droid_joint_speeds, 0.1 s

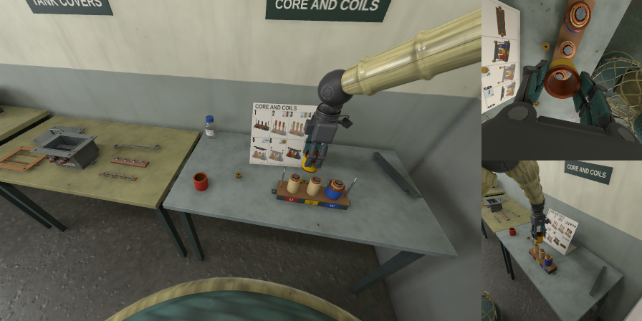R joints 146 25 31 117 -48 -53 -41, 641 -138 215, 0 0 -100, -100 -1 0, 55. Torso joints 475. Base. Camera 132 14 640, 72 13 -68, 18 -98 0

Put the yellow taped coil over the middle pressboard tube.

[-0.03, 0.11, -0.19, 0.07, -0.13, 0.16, -0.02, 0.55, 0.001, 0.000, 0.000, 0.00]
